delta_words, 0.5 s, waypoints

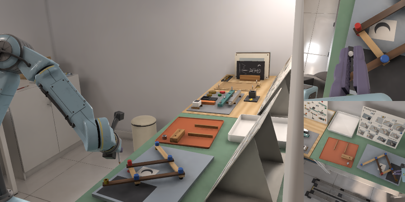R -139 417 874, 16 62 77, 98 -1 -20, 6. Base. Camera 559, -2 28 96, 100 7 0

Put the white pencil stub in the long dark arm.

R left 46 down 14 near 77 ccw 7 close 6 B500500500
